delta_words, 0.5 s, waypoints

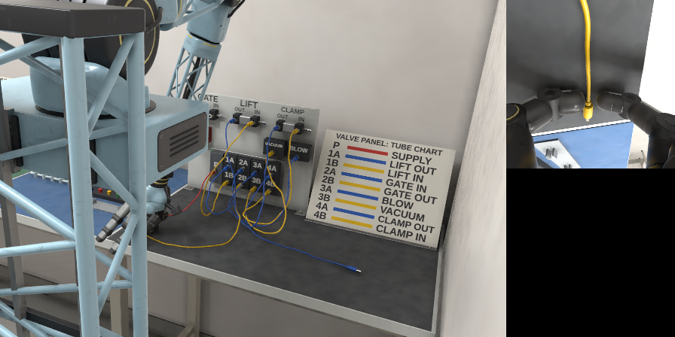R -279 674 1235, -27 96 8, -56 -9 -82, 12, tips 0 -18 156, 30 125 157, 0 17 160, -30 121 161. Camera 1528, 2 34 94, 100 -6 0

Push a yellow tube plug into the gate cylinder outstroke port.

R down 1 near 1 tipaway 0 close 9t500503502i500500500m500494500r500504496
